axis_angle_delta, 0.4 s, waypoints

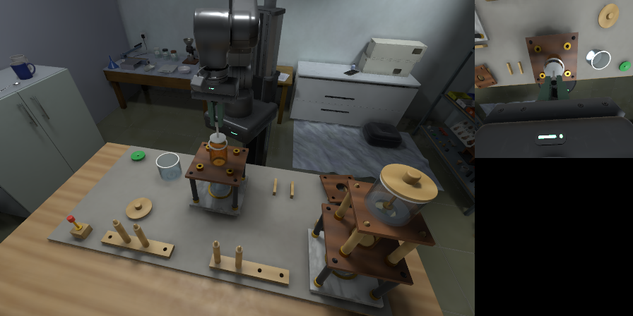R 442 188 322, 0 0 -100, 39 -92 0, 10. Base. Camera 837 521 655, -62 -41 -67, -57 82 2

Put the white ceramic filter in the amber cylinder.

position: 0.0 0.0 -3.0; rotation: 0.69 0.72 -0.12 0.1; gripper: 0.0
base: 0.0 0.0 0.0
